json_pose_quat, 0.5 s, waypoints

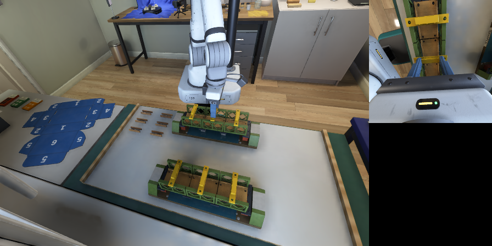R 411 95 137, 0 0 -100, 99 -13 0, 46. Camera 926 112 599, -67 -19 -72, -18 98 -10
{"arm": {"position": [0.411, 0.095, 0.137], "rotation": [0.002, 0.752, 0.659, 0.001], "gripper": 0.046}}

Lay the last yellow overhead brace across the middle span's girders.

{"arm": {"position": [0.411, 0.095, 0.129], "gripper": 0.038}}
